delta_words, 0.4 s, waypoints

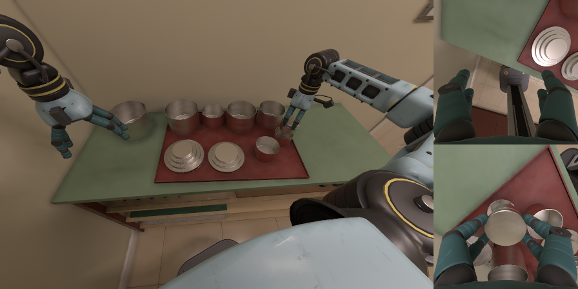R 306 420 459, 0 100 -2, -59 -1 -81, 54, tips 20 -35 130, 19 35 130, -19 35 131, -19 -36 131. L -311 297 254, 0 100 0, 89 0 45, 112, tips 19 66 131, 19 -66 131, -19 -66 131, -19 66 131. Base. Camera 567, 0 78 62, 100 0 0

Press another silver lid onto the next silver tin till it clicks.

R right 1 down 17 away 11 ccw 1 close 15t499528492i503459485m503459484r503542484 L near 1 tipaway 0 B500500500
